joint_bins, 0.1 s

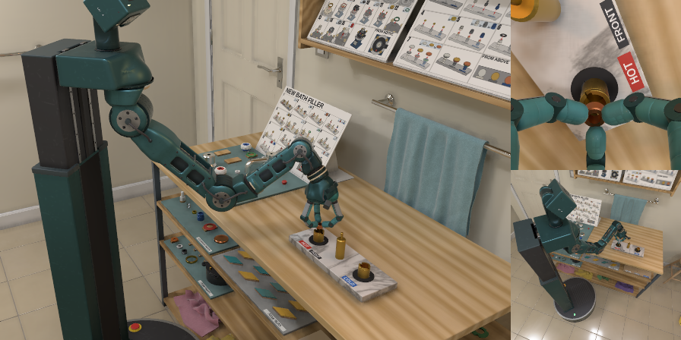R joints -16 39 90 -18 -92 -158, 598 109 74, 0 0 -100, -97 23 0, 15, tips 0 -17 136, 13 8 136, -14 8 136. Torso joints 558. Base. Camera 712 -1275 899, -20 88 -42, 97 22 1

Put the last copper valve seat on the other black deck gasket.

128 127 127 128 130 129 1 128 128 128 128 128 128 128 128 128 128 128 128 128
